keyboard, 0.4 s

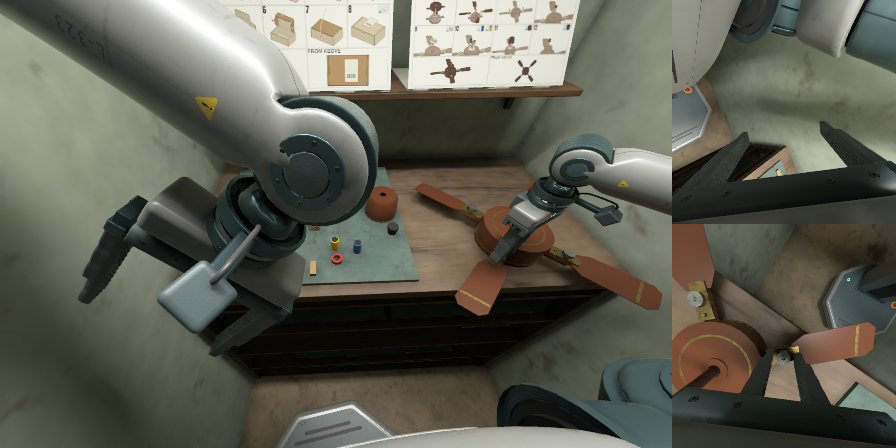R 408 485 357, -1 100 0, -88 -1 -48, 38. L -190 268 109, -70 70 -12, -71 -68 16, 128. Base. Camera 558, 0 73 68, 100 0 0

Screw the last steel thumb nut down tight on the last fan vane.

R> x38
